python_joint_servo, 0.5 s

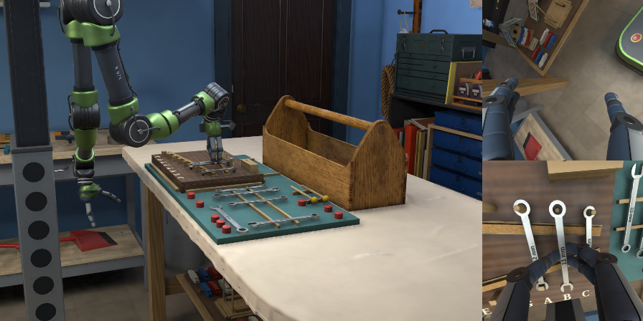R joints -21 8 100 31 -92 117, 489 -22 1050, 3 -11 -99, -1 -99 10, 5, tips 0 -11 145, 12 11 147, -12 11 146. L joints 87 -5 59 -3 -71 -63, 161 451 744, 54 2 -84, -74 -47 -49, 126, tips 0 75 145, 12 -74 147, -12 -74 147. Torso joints 833. Base. Camera -150 -1919 1528, 35 91 -23, 93 -36 0
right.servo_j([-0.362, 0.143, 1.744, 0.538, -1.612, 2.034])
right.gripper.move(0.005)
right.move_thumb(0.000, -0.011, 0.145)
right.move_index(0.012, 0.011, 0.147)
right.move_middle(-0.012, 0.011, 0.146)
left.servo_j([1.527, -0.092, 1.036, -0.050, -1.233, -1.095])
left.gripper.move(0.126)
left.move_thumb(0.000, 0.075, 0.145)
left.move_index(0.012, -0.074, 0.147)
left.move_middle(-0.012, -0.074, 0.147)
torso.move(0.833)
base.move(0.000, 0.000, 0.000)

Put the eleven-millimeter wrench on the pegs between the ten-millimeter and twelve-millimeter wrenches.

right.servo_j([-0.364, 0.134, 1.709, 0.536, -1.572, 2.013])
right.gripper.move(0.000)
right.move_thumb(0.000, 0.004, 0.138)
right.move_index(0.012, -0.003, 0.141)
right.move_middle(-0.012, -0.001, 0.141)
